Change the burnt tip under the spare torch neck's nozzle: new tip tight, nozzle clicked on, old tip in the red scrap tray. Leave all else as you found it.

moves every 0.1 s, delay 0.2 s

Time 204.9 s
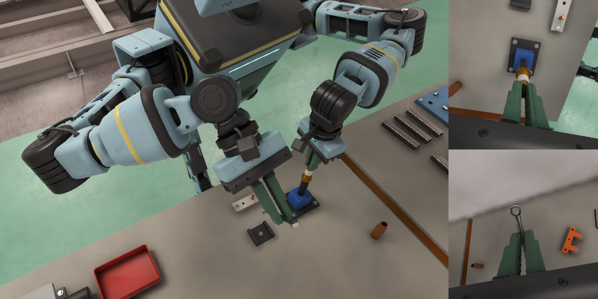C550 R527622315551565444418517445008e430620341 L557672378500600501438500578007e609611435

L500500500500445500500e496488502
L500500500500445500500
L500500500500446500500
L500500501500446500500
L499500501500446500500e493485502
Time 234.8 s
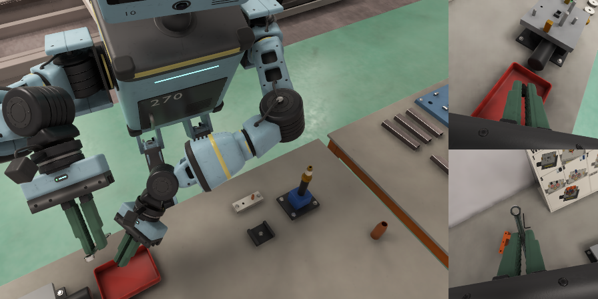C550 R456621302537565434408517464008e367620349 L442699322453566441422500562007e534642388

L500526500e495518502
L500517500
L500509500
L500502500500500500517
hold
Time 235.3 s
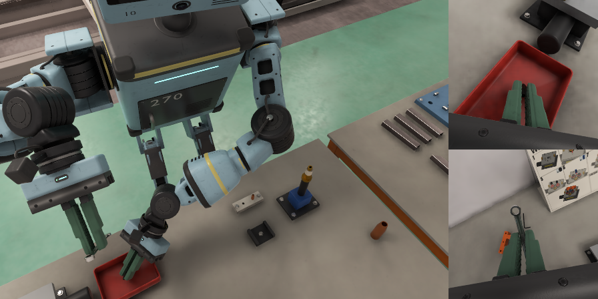C550 R456621302537565434408517464008e367620349 L442714322453566441422500562007e531651389

L501500500
hold
L500499500
L500492500
L501482501
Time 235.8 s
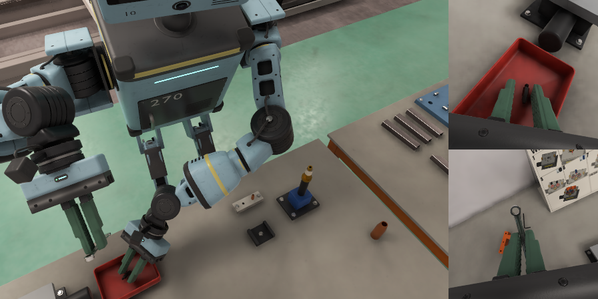C550 R456621302537565434408517464008e367620349 L442714322453566441422500562024e532651389

L502471502
L501463503e507472497
L501457503
L502455502
L502457502
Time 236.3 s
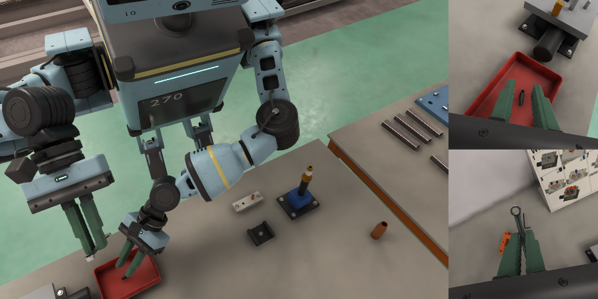C550 R456621302537565434408517464008e367620349 L443700323453566441422500562024e535640388

L501461503e505472501
L501470502e502476501
L501480501
L500490501
hold
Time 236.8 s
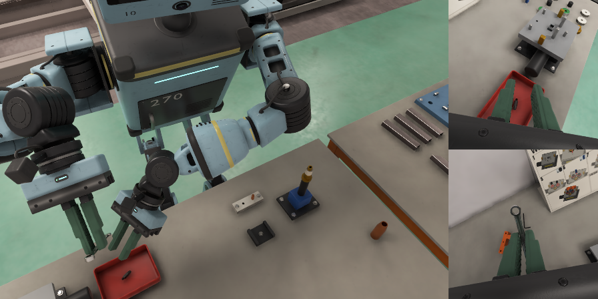C550 R456621302537565434408517464008e367620349 L444681324453566441422500562024e538627389

hold
hold
B500502502
B502507506
B503513512
B505520518
